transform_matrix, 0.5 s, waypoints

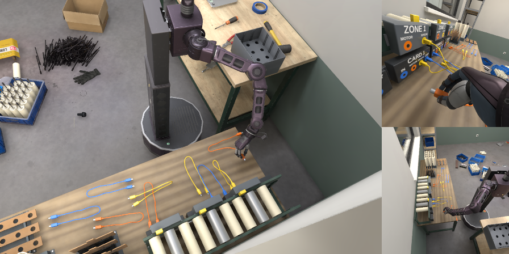R 233 -631 863, 8 -43 -90, -98 -19 0, 10, tips 12 29 105, 20 51 105, 5 52 105, -9 36 47, -18 35 43. Base. Camera -299 -1106 2232, 19 45 -87, 96 -26 8
matrix: 0.172 -0.982 0.082 0.233 -0.883 -0.190 -0.429 -0.631 0.436 0.001 -0.900 0.863; gripper: 0.010; thumb: 0.012 0.029 0.105; index: 0.020 0.051 0.105; middle: 0.005 0.052 0.105; ring: -0.009 0.036 0.047; little: -0.018 0.035 0.043
base: 0.000 0.000 0.000

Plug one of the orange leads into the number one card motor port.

matrix: -0.006 -1.000 -0.003 0.213 -0.872 0.007 -0.489 -0.640 0.489 0.000 -0.872 1.001; gripper: 0.000; thumb: 0.015 0.049 0.097; index: 0.018 0.042 0.102; middle: 0.005 0.042 0.101; ring: -0.009 0.035 0.047; little: -0.018 0.034 0.043
